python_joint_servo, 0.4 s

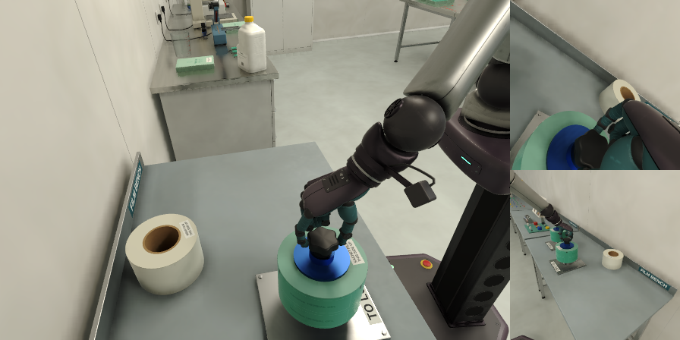R joints -43 32 -5 96 -45 29 74, 534 311 208, 1 0 -100, 100 2 1, 31, tips 15 15 125, 15 78 125, 7 45 63, -10 42 57, -22 41 51. Torso joints 758. Base. Camera 637 676 637, 1 -80 -59, -100 4 -6
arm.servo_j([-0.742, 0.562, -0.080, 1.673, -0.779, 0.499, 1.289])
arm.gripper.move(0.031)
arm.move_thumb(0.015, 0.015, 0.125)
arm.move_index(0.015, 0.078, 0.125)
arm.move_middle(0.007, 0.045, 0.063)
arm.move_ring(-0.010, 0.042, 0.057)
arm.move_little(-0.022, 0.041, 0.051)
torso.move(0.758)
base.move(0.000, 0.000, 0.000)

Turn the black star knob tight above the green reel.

arm.servo_j([-0.852, 0.636, -0.157, 1.549, -0.705, 0.756, 1.545])
arm.gripper.move(0.016)
arm.move_thumb(0.019, 0.058, 0.110)
arm.move_index(0.019, 0.043, 0.115)
arm.move_middle(0.007, 0.045, 0.062)
arm.move_ring(-0.011, 0.042, 0.056)
arm.move_little(-0.021, 0.041, 0.051)
